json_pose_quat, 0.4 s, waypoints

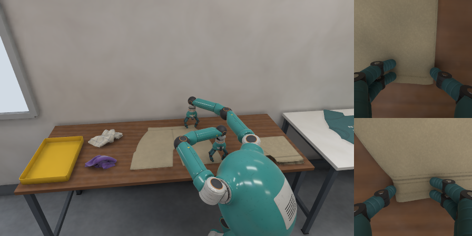R 672 -409 819, 1 0 -100, 72 70 1, 54, tips 0 -36 146, 12 35 147, -12 35 147. L 291 -185 818, 1 0 -100, -71 -70 0, 55, tips 0 36 145, 12 -35 147, -12 -35 146. Base. Camera -237 933 1877, 53 -67 -52, -78 -62 0
{"right": {"position": [0.672, -0.409, 0.819], "rotation": [0.004, 0.390, 0.921, 0.002], "gripper": 0.054, "thumb": [0.000, -0.036, 0.146], "index": [0.012, 0.035, 0.147], "middle": [-0.012, 0.035, 0.147]}, "left": {"position": [0.291, -0.185, 0.818], "rotation": [0.000, 0.922, -0.388, 0.005], "gripper": 0.055, "thumb": [0.000, 0.036, 0.145], "index": [0.012, -0.035, 0.147], "middle": [-0.012, -0.035, 0.146]}, "base": [0.000, 0.000, 0.000]}

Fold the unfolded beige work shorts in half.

{"right": {"position": [0.673, -0.408, 0.815], "rotation": [0.002, 0.390, 0.921, -0.001], "gripper": 0.045, "thumb": [0.000, -0.031, 0.146], "index": [0.012, 0.030, 0.146], "middle": [-0.012, 0.030, 0.146]}, "left": {"position": [0.291, -0.185, 0.815], "rotation": [0.001, 0.922, -0.387, 0.003], "gripper": 0.045, "thumb": [0.000, 0.031, 0.145], "index": [0.012, -0.030, 0.147], "middle": [-0.012, -0.030, 0.146]}}
